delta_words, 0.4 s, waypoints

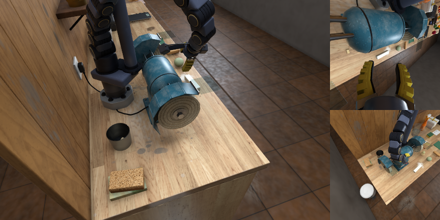R 46 344 605, -23 75 62, -3 -64 76, 48. Camera 630, -5 70 72, 100 7 0

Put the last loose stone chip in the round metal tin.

R right 76 down 62 away 29 tipnear 17 cw 1 tipleft 8 close 2
